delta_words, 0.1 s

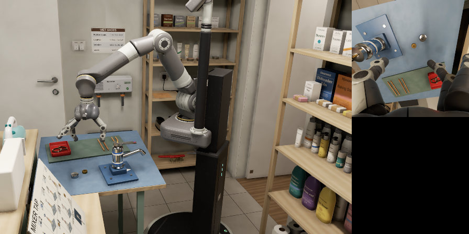R -395 641 1488, -2 100 0, -100 -2 -7, 101, tips 0 -69 176, 30 125 157, 0 56 178, -30 125 157. Base. Camera 834, 2 33 94, 100 -5 0

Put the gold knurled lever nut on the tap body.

R left 15 down 52 tipnear 1 ccw 10 tipleft 1 close 18t500509500i500500500m500488496r500499501 B500500500
